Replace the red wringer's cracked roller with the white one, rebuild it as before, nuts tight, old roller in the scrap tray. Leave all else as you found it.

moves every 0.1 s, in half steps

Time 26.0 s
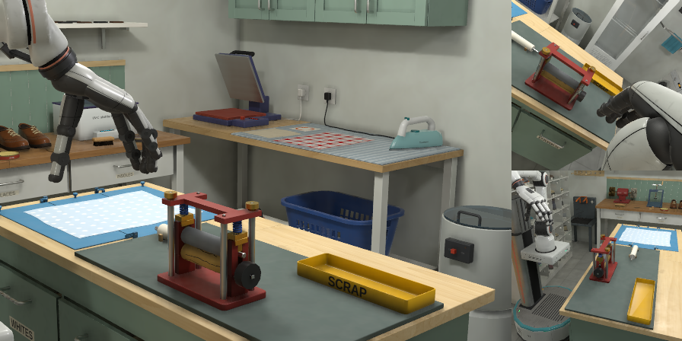C512 R431574592499600500578501562136t521485675i530648677m506649678r482650673l460647646e330531629

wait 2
R500498500
R500488500e500488500
R500474500e500474500
R501460502e500462500
R501450502e500458500
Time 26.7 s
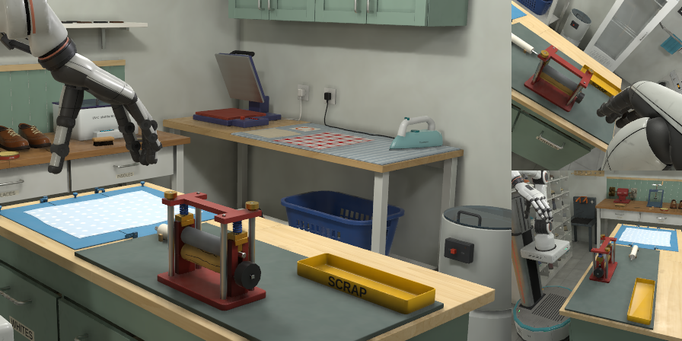C512 R431569592499600500578501562136t521485675i530648677m506649678r482650673l460647646e330527629

R500446500e502456499
R498450501e502458499
R498462501e500460500
R501462502e500460500
R501460502e500458500
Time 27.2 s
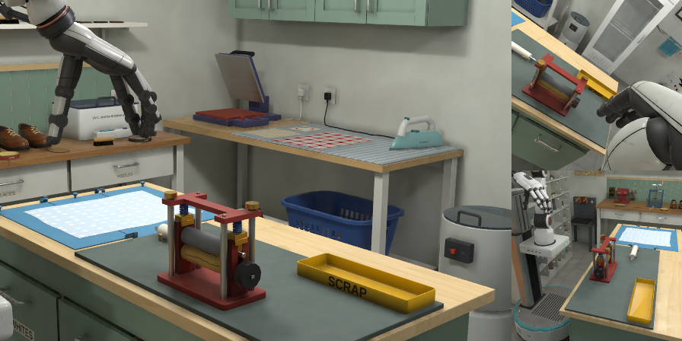C512 R431556592499600500578501562136t521485675i530648677m506649678r482650673l460647646e330515629

R500458500e500458500
R500458500e500458500
R500460500e500458500
R501464502e498458501
R500474500e497462503
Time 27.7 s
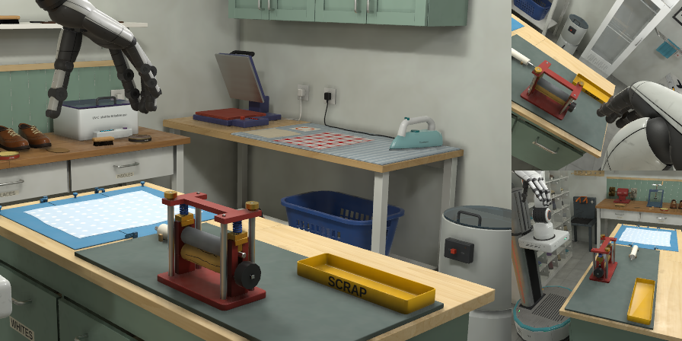C512 R431545592499600500578501562136t521485675i530648677m506649678r482650673l460647646e330504629

hold
R498498501
hold
hold
hold
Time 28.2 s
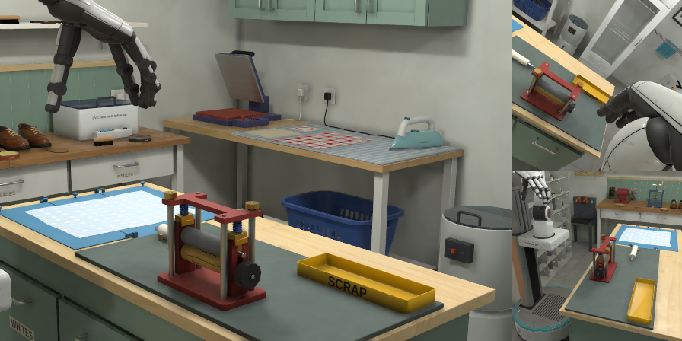C512 R431544592499600500578500562136t521485675i530648677m506649678r482650673l460647646e330501629

B500499500
B503493502
B507482504
B513469507
B517457510
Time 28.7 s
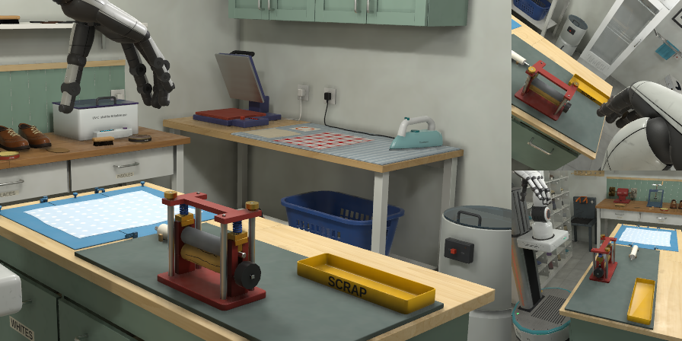C512 R439544588500600500577500563136t521484675i530648677m506649678r482650673l460647646e336501626

B520449512
B522445513
B523444513
B522446513
B520451512
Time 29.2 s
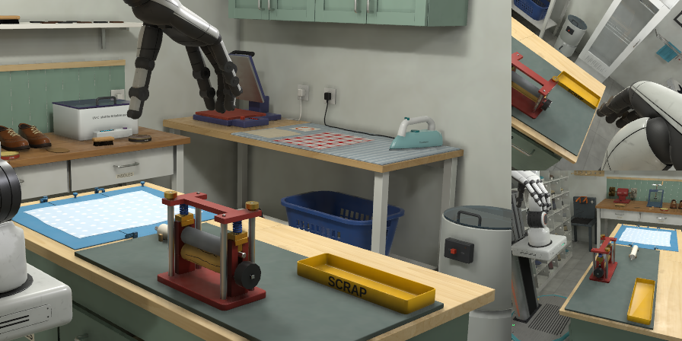C512 R469544578499600500574501567136t521484675i530648677m506649678r482650673l460647646e363501611

B516460510
R497498503 B512471507
B507483504
hold
hold
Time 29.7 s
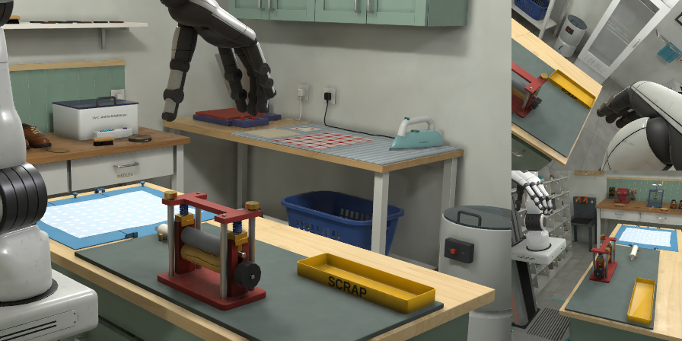C512 R480544575499600500573501568136t521484675i530648677m506649678r482650673l460647646e376501604

hold
hold
hold
hold
hold
hold
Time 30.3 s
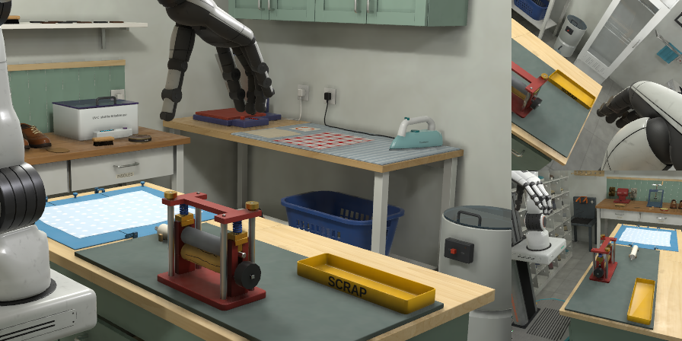C512 R480544575499600500573501568136t521484675i530648677m506649678r482650673l460647646e376501604

Rr500499500
Ri502500500m501500500r500474501l501492504
Ri503500500m502500500r501432485l504456509
Ri503500500m503500500r503414443l509417484
Rr503443428l509422443
Rr502480443l506460433
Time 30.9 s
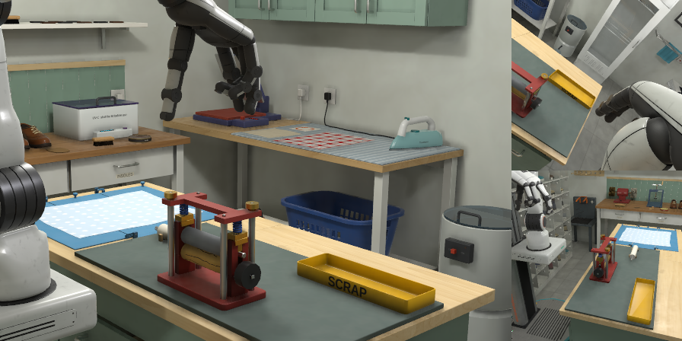C512 R480544575499600500573501568136t521484675i533648677m509649678r485558619l469561627e376501604

Rl501493462
Rl499503489
R500498500t500502501i500495501m500498500r500500498l500502495
R500484500t500507501i500489501m500492500l501501496
R500464500t500513501i500486500m500488500
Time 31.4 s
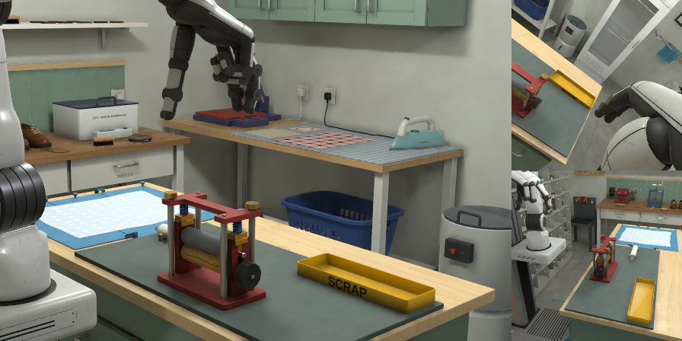C512 R480543575499600500573501568136t521486676i533642678m509646678r485557594l469556585e376501604

R501436502t500513501i500489500m500488500
R501414502i500489500m500488500
R499402502i500487500m500488500
R499398502500502500500i501488500m500488500
R503396512500508500500t500502498i501489500m500488500
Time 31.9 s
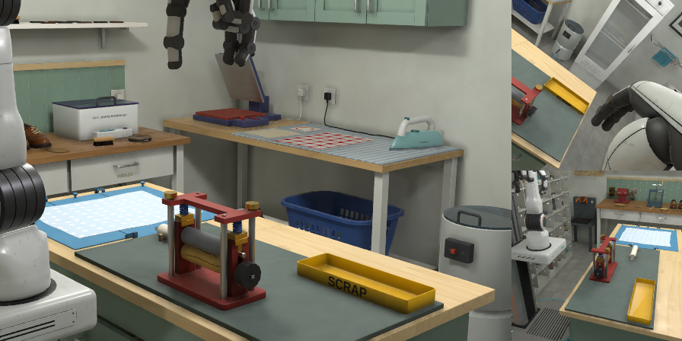C512 R479520575500600500573500568102t522500677i533621678m509625678r486557594l470555585e382501600

R505400526501516502500t500508499i500488500m500488500
R508424545501528502500t500511500i500488500m500488500
R512450559500538500500t500512500i500489500m500488500
R512474567499544498500t500512500i500495500m500490500
R512494565501544498500t500512500i500497500m500495500
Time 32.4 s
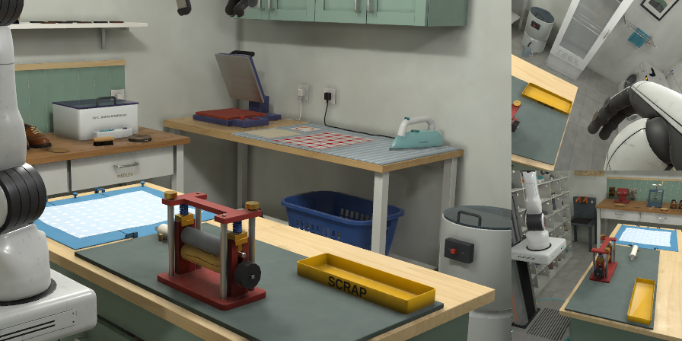C512 R482502587498600500589502545069t522515677i534604678m509606678r486557594l470555585e381501599

R512508565501544498500t500512500m500497500
R514516565501544498500t500505500m500499500
R513522563501542498500t500507499i499495499m500494499r500501498l500500499
R513528563501542498500t500501500i499500500m500499500r500501500l501500500
R511530563499542498500t500502500i499500500m500499500l501500500
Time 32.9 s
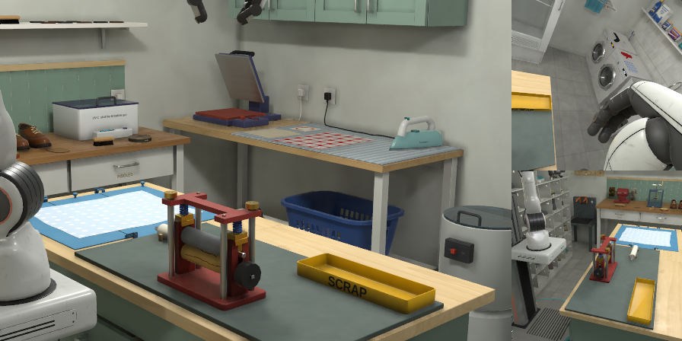C512 R485507604498600501600502505052t522527676i533600678m509601677r486557593l470555584e370502598

R512530565499542498500t501515498i500495499m500495498r500500498l500500498
R515530569499544498500t500501500i501501500m500502500r500500501l500500501
R517534574500550500500t499499501r500500501l500500501
R519536582500554500500
R521540590500560500500
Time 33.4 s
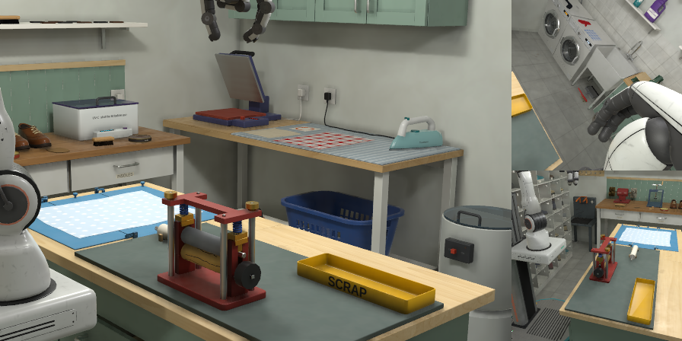C512 R489516623500600500592500460052t521530677i534602678m509603678r486557594l470555585e375501592

R520544596501564502500
R520546596501564502500
R522552594501564504500
R521556592501562504500
R519564584501556504500
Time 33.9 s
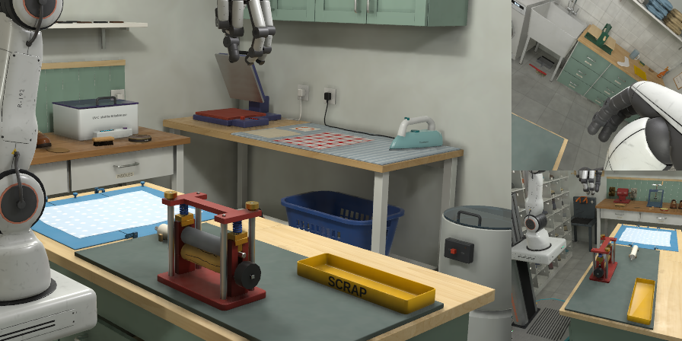C512 R494528648502600499553499415052t521530677i534603678m509603678r486557594l470555585e400502610

R517574574501552504500
R515586560503544503500
R514596550503536503500
R507600533501526504500
R504602522501518504500
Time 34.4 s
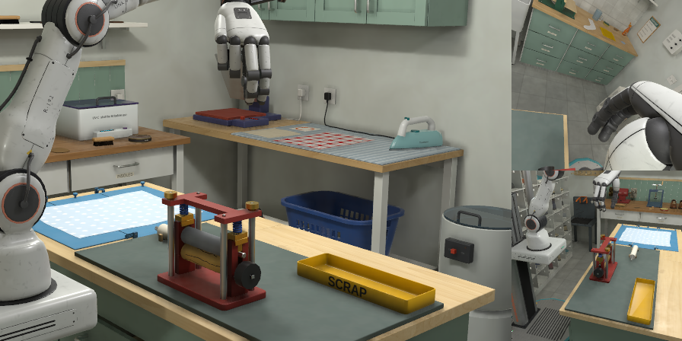C512 R498551665501600499517499402052t521530677i534603678m509603678r486557594l470555585e415510626

R500604508
R500602500502502501500
R499602498
R499602498
R498598499502500499500
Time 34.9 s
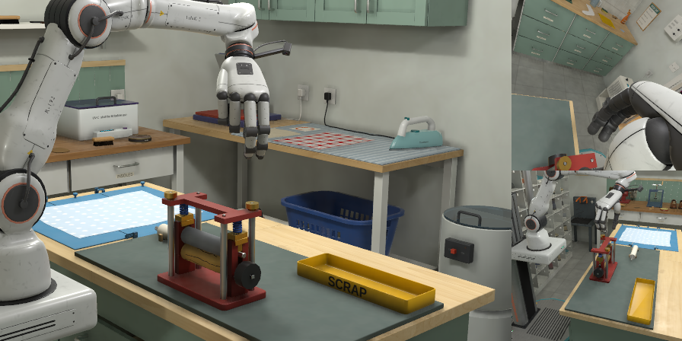C512 R498580666499600499514499401052t521530677i534603678m509603678r486557594l470555585e416511626

R497588497
R499564496502506499500
R499542496502514499500
R499524496502528499500
R499518496500546500500
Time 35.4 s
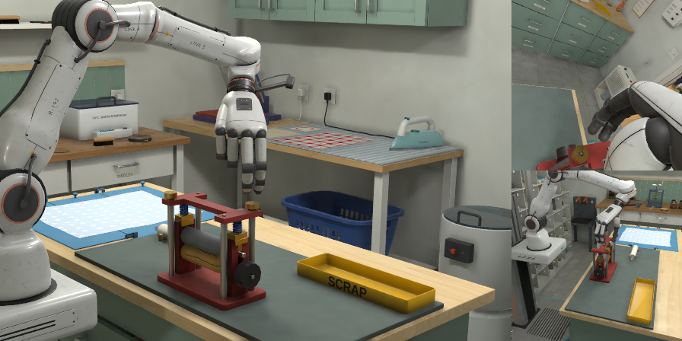C512 R498597666500600500502500400052t521530677i534603678m509603678r486557594l470555585e419513629

R501518496500560500500
R501520498501570502500
R499516498501576502500
R499512498501574502500
R499506496502572501500
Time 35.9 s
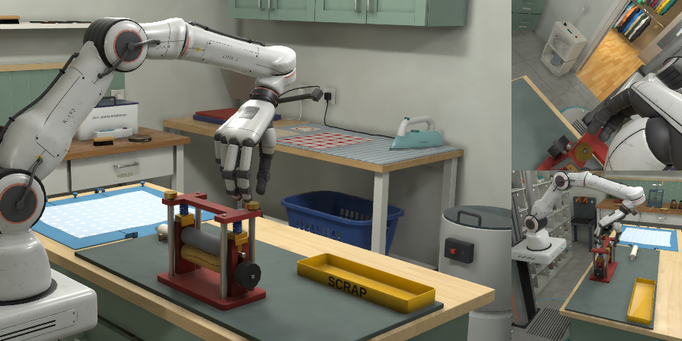C512 R498601666500600499441499419052t521530677i534603678m509603678r486557594l470555585e433523633

R501502496502568501500
R501500496502554499500
R499500496502538499500
R498498499502518501500
hold
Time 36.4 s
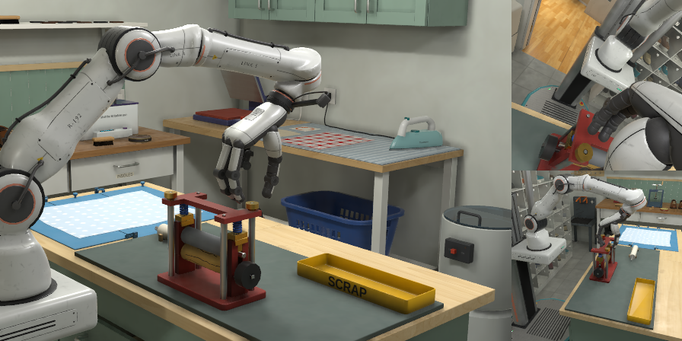C512 R498602666500600500412500452052t521530677i534603678m509603678r486557594l470555585e439526631

R499498498500500500500
hold
Rt500504499i500499500m500499500
R497504497t500507499i500496500m500496500
R497508497t500506500
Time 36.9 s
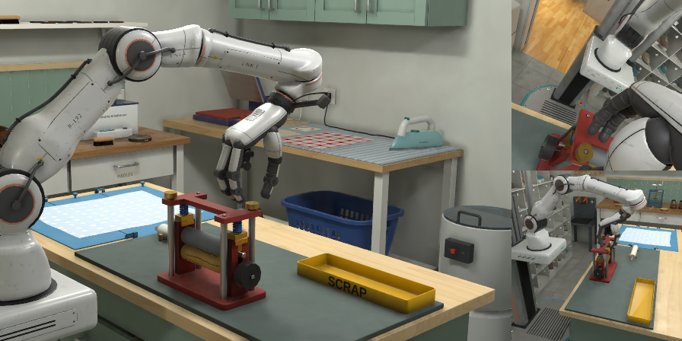C512 R498602666500600500412500452045t521535676i534600678m509601678r486557594l470555585e439526631

R497510497i500496500m500496500
R495508497t500501500i500499500m500499500
R496508495t501512497i499494499m500494498r500500497l501500497
R496508495t500501500i500501500m501500500r500500499l501500500
R497508497t501508498i500496499m500497499r500500498l500500498
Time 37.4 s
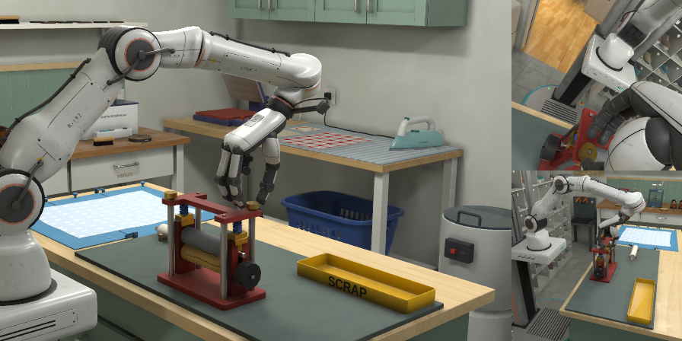C512 R498605665500600500412500452034t522541676i533596677m509597677r486557593l470555584e439526630

R498508499t499493502i500501501m500501502r500500502l500500501
R498508499t500493501m500500501
R498496499t499492502
Rt500498500
Rt500501500
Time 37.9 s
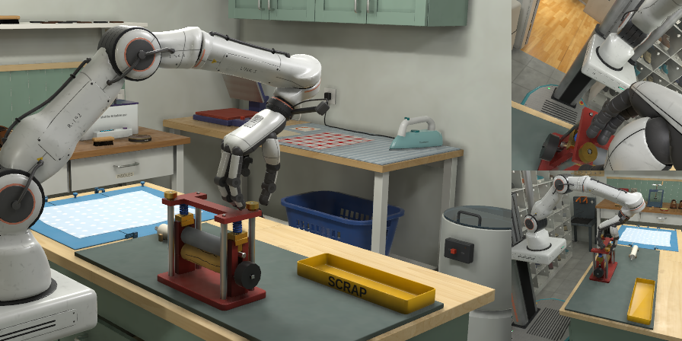C512 R497606665500600500412500452040t521535677i533596678m509597678r486557594l470555584e439526630

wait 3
R501500498
R503498497
R505498496
R505498496
hold
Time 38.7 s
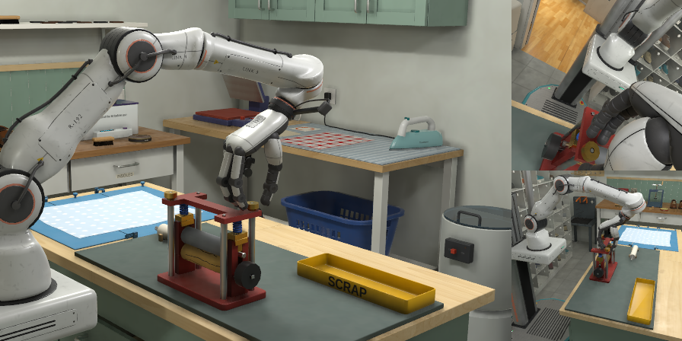C512 R499606665500600500412500452039t521536677i533596678m509597678r486557594l470555584e440527631

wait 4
R497498497
hold
hold
R498498499
hold
Rt500504500i500496500m500497500
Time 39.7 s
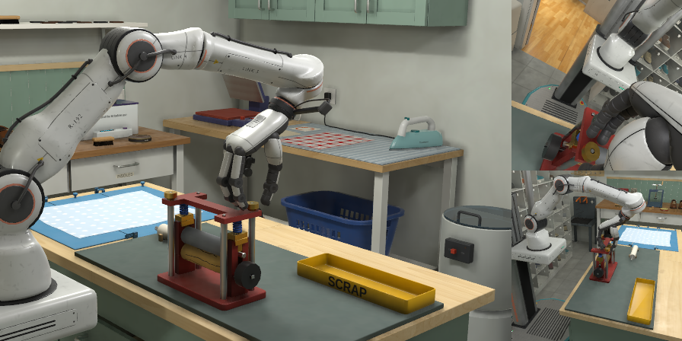C512 R499605665500600500412500452039t521536677i533596678m509596678r486557594l470555584e440526630

Rt500509500i500491500m500491500
Rt500513500i500487500m500488500
Rt500502500i500498500m500499500
Rt501506498i500497498m500498498r500500498l501500499
Rt501516494i499494497m499493496r500500496l501500496
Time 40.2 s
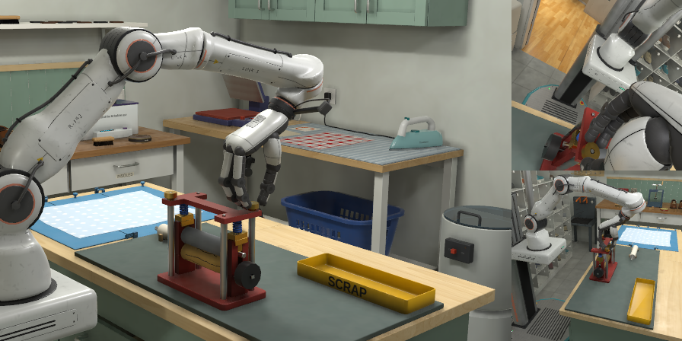C512 R499605665500600500412500452021t522546676i533587678m509589677r486557593l470555584e440526630

Rt502526491i498488496m499488495r500500496
Rm499488495r500500496l501501496
Ri498488496m500488495r500500496l501501496
R498498499500490500500r500501496
R498500501500476500500t502524492r500501496l500501497
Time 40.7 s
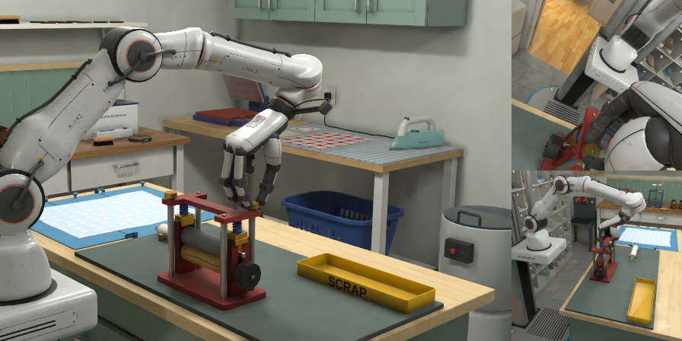C512 R499605665500600500415500447018t522548676i533585677m509588677r486557586l470557577e439526631

R498500501500458500500r500501496l500501497
R498500501500440500500
R498500501499418498500r499501496l500501497
R498498499499400498500
R498498499499394498500
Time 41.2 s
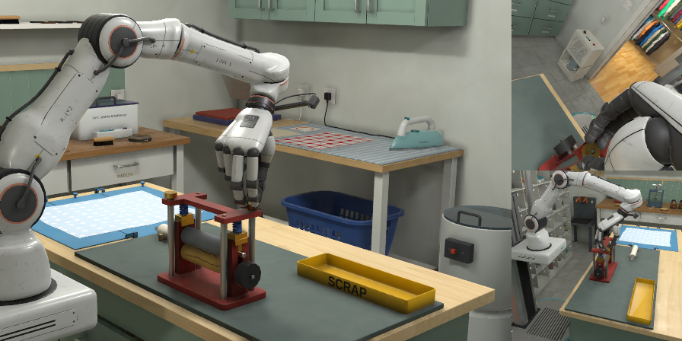C512 R499605665500600501470501405018t522548676i533585677m509588677r486558581l469559573e430520632

R498498499499392498500r500502499l500501499
R498498499499392498500
R499498498499392498500
R499498496499394496500r499502499
R499498496499394496500
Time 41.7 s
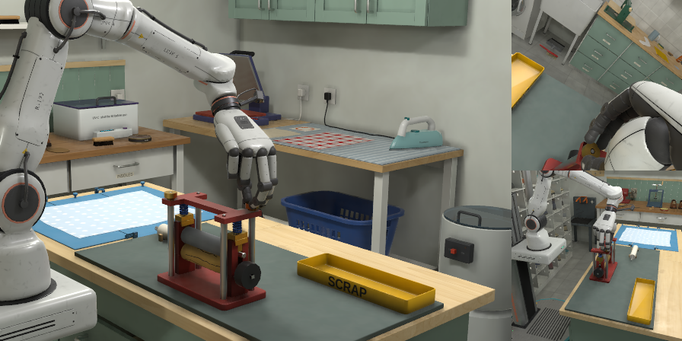C512 R498605665499600500564501423018t522547676i533585677m509588677r486561580l469559572e409506620

R499498496501398496500
R501496496501400498500
R501496496501412498500
R501496496503422497500
R503496495503432497500
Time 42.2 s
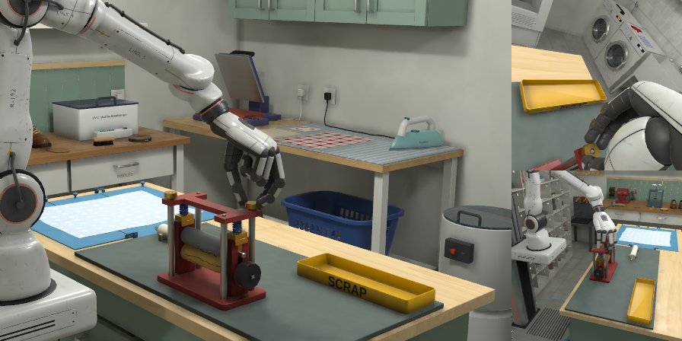C512 R498606665498600499600502496018t522547676i533585677m509587677r485561580l469560572e393501603

R503496495503442497500
R503496497503448497500
R503496497501456498500
R503496497501460498500
R505496496503464497500
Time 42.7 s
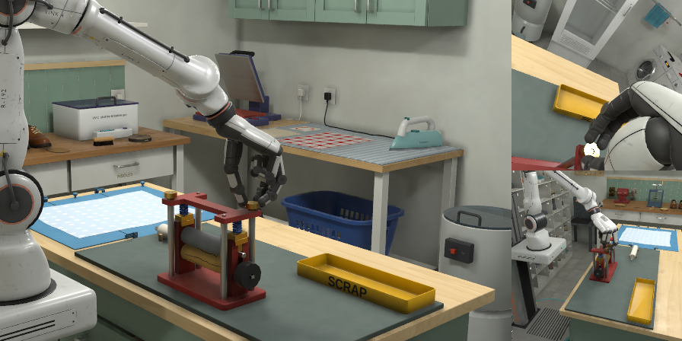C512 R498606665499600499592501540017t522547676i533585677m509587677r485561580l469560572e389501599

R505496496503466497500
R505496496501464498500t500523493i498490497m499491497
R505498496502464499500t499518495i499493498m500493498
R505498496502464499500t498512496i499495499m500496499r500499501l501499501
R505498496502462499500t497507497i500497499m500499499r500499503l501499503
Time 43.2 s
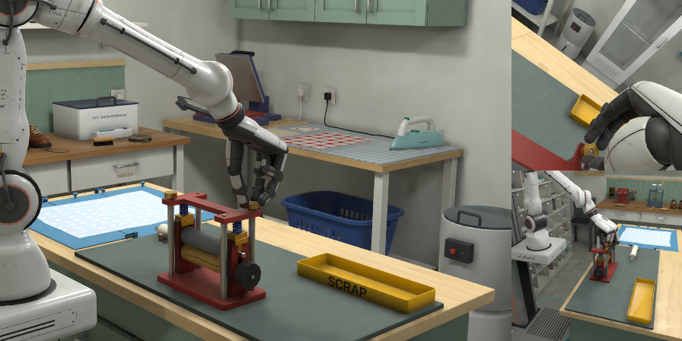C512 R498605665500600499573501568018t523547676i533585678m509586677r485560580l469559573e391501599

R505498496502458499500t497503499i500499500m500501500r500498505l501498504
R505498496502452499500r500499505l501498504
R508498498501446498500m500499500r500499504l501499504
R506500498502440499500r500499503l501499503
R506500498502430501500
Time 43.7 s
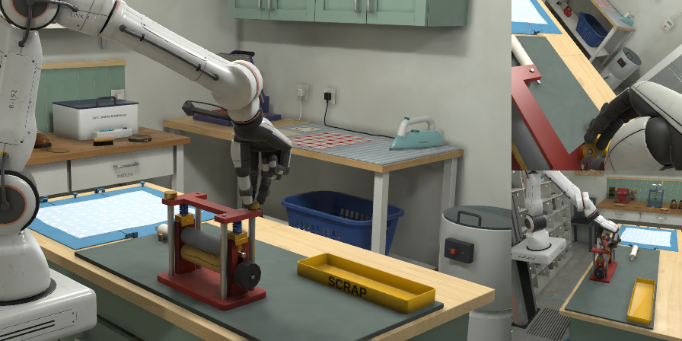C512 R498605665501600500531500595019t522546676i534586678m509587677r486558587l469556579e400502602

R506502498501420502500r500500501
R506502498500412500500t498505499i499497499m500498500r500500501l501500501
R504502499500402500500
R504502499501398502500
R504502499499398502500
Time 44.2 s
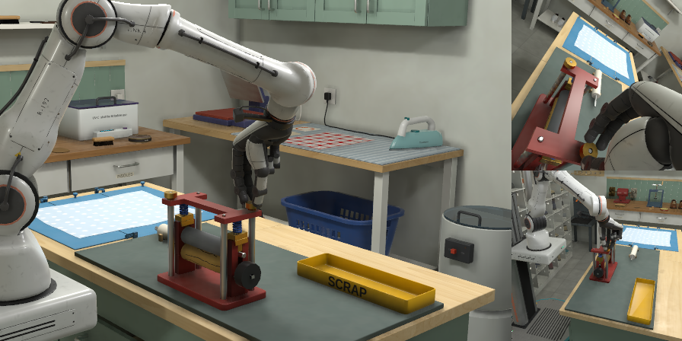C512 R498605665502600501446500584018t522547676i534586678m509586677r486558588l470556580e424509608

R504502499499416502500
R502504501499432502500
R502504499497460503500
hold
hold
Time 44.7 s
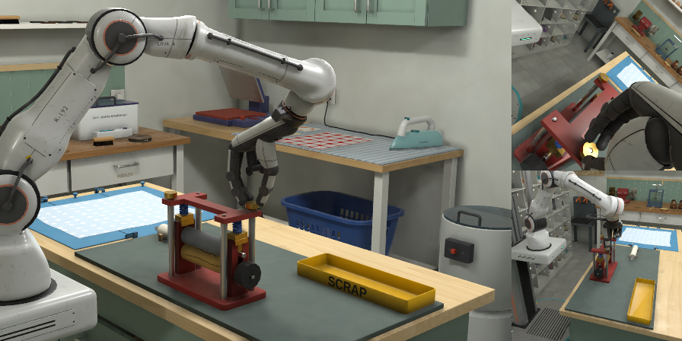C512 R499605665500600500417500555018t521547676i534587678m509586677r486558588l470556580e435517615

R499502496500504500500t499503499
R496502495500508500500t500501500i500498500m500499500
R498502494500520500500t501500500i500501500m500501500
R498502494500534500500t501499500i500502500
R498502494500552500500t501498500i500503500m500502500
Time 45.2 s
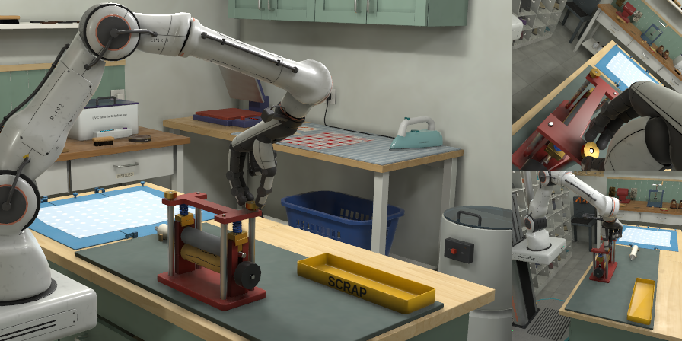C512 R498605665500600500429500570021t521546676i534588678m509588678r486558588l470556580e433515613

R499500496500566500500t500497500i500503500m500502500
R499498496502584499500t500495500i500505500m500504500
R499494498501598498500t500493500i500507500m500507500r500500503l500500502
R499492496501602498500m500506500
R498494499503596497500i500502500m500503500r500500503l500500502
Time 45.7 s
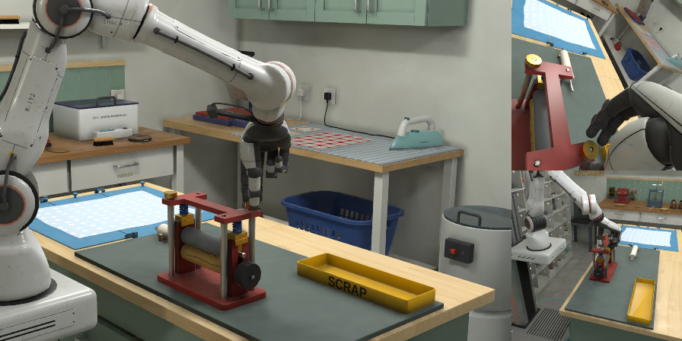C512 R498605664498600499504501600037t521538676i534596678m509596678r486558591l469556582e414505605

R498496499503584495500r500499502l501500502
R498494499501574496500r500499502
R498494499501566498500l501500502
R498496501501556498500r500500501
R500498500499550498500
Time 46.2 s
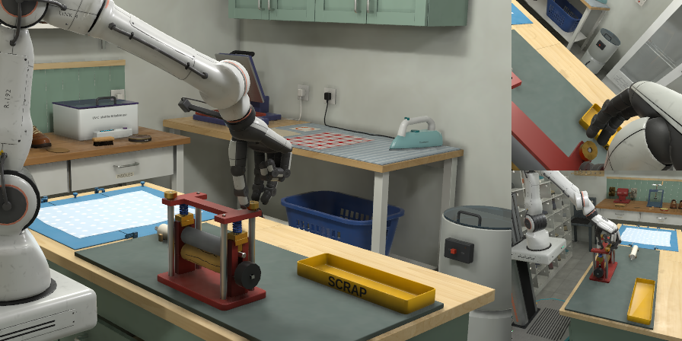C512 R498605664499600500561501579037t521538676i534596678m509596678r486557594l470556585e395501600

R498498501499544498500
R498498501499542498500
R498496501499540498500
R500498500499536498500
R500498500499534498500
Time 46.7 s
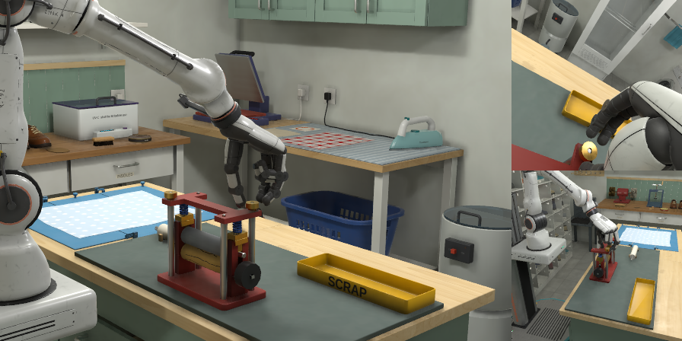C512 R498605664499600501586500551037t521538676i534596678m509596678r486557594l470556585e389501599

R498498501499534498500
R498498501499536498500
R500498500498538501500
R500500500498542501500
R500500500498548501500
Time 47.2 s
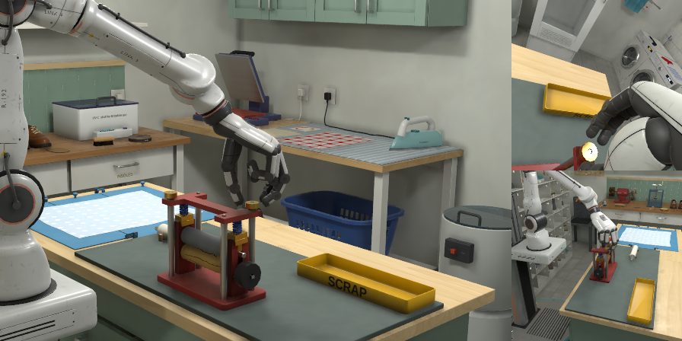C512 R498605665500600501599500516037t521538676i534596678m509596678r486557594l470556585e388500599

R498500501498554501500
R500500500498568501500
R500500500498582501500
R501502502498592501500
R501502502498596501500
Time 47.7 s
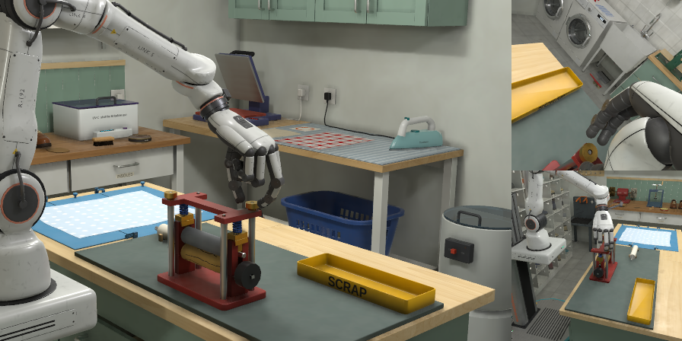C512 R498605665501600501585500447037t521538676i534596678m509596678r486557594l470556585e397502608

R500502500497600503500
R500502500497604505500
R500504500499604504500
R498504501499604504500
R498504499499604504500
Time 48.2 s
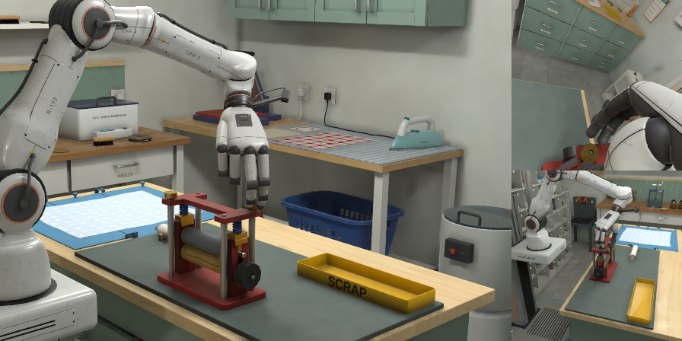C512 R499604665502600500504500400037t521538676i534596678m509596678r486557594l470556585e418512627

R499504498501604504500
R499504498501604504500
R499502498501606504500
R499504498503606503500
R499502498505606503500
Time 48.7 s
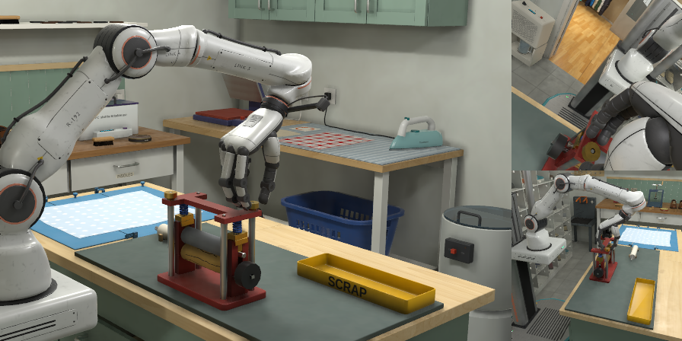C512 R499605665502600499419501442037t521538676i534596678m509596678r486557594l470556585e437525632

R499500498505590503500
R499498498503568503500
R498500501503542503500
R498498501504516501500
hold
